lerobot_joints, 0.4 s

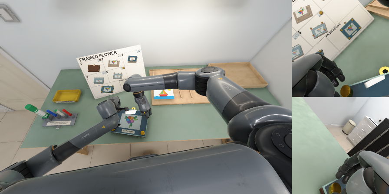R joints 63 27 -85 82 99 -93 -130, 427 -59 815, -1 0 -100, -96 -27 1, 28, tips 17 26 123, 26 71 125, 6 71 124, -13 40 66. L joints 12 41 -56 111 -2 -67 70, 481 119 816, -1 0 -100, -100 -2 1, 33, tips 17 -23 124, 26 -72 124, 6 -72 124, -13 -40 67. Torso joints 728. Base. Head -9 57. Camera 120 -11 1469, 54 -8 -84, -16 -99 0
{"right_j1.pos": 62.8, "right_j2.pos": 27.2, "right_j3.pos": -85.0, "right_j4.pos": 82.5, "right_j5.pos": 99.0, "right_j6.pos": -93.1, "right_j7.pos": -129.6, "right_grip.pos": 29, "right_thumb_x.pos": 17.3, "right_thumb_y.pos": 26.5, "right_thumb_z.pos": 122.9, "right_index_x.pos": 25.8, "right_index_y.pos": 71.5, "right_index_z.pos": 124.6, "right_middle_x.pos": 5.6, "right_middle_y.pos": 70.8, "right_middle_z.pos": 124.2, "right_ring_x.pos": -13.1, "right_ring_y.pos": 40.3, "right_ring_z.pos": 65.5, "left_j1.pos": 12.2, "left_j2.pos": 41.4, "left_j3.pos": -56.4, "left_j4.pos": 111.5, "left_j5.pos": -2.3, "left_j6.pos": -66.6, "left_j7.pos": 70.3, "left_grip.pos": 34, "left_thumb_x.pos": 17.2, "left_thumb_y.pos": -22.6, "left_thumb_z.pos": 123.7, "left_index_x.pos": 25.8, "left_index_y.pos": -72.1, "left_index_z.pos": 124.4, "left_middle_x.pos": 5.6, "left_middle_y.pos": -71.6, "left_middle_z.pos": 124.5, "left_ring_x.pos": -13.1, "left_ring_y.pos": -40.5, "left_ring_z.pos": 66.7, "t1.pos": 728.2, "forward.pos": 0.0, "left.pos": 0.0, "turn_left.pos": 0.0, "pan.pos": -8.9, "tilt.pos": 57.1}

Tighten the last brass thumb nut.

{"right_j1.pos": 62.0, "right_j2.pos": 26.0, "right_j3.pos": -85.5, "right_j4.pos": 80.5, "right_j5.pos": 98.1, "right_j6.pos": -92.5, "right_j7.pos": -130.6, "right_grip.pos": 35, "right_thumb_x.pos": 17.3, "right_thumb_y.pos": 21.5, "right_thumb_z.pos": 123.9, "right_index_x.pos": 25.8, "right_index_y.pos": 71.6, "right_index_z.pos": 123.9, "right_middle_x.pos": 5.6, "right_middle_y.pos": 71.8, "right_middle_z.pos": 124.2, "right_ring_x.pos": -13.1, "right_ring_y.pos": 40.3, "right_ring_z.pos": 66.5, "left_j1.pos": 12.3, "left_j2.pos": 40.6, "left_j3.pos": -56.8, "left_j4.pos": 109.0, "left_j5.pos": -2.8, "left_j6.pos": -64.7, "left_j7.pos": 70.3, "left_grip.pos": 34, "left_thumb_x.pos": 17.2, "left_thumb_y.pos": -22.0, "left_thumb_z.pos": 123.7, "left_index_x.pos": 25.8, "left_index_y.pos": -71.4, "left_index_z.pos": 124.4, "left_middle_x.pos": 5.6, "left_middle_y.pos": -71.5, "left_middle_z.pos": 124.5, "left_ring_x.pos": -13.1, "left_ring_y.pos": -40.4, "left_ring_z.pos": 66.8, "t1.pos": 728.2, "forward.pos": 0.1, "left.pos": 0.0, "turn_left.pos": 0.0, "pan.pos": -8.9, "tilt.pos": 57.1}
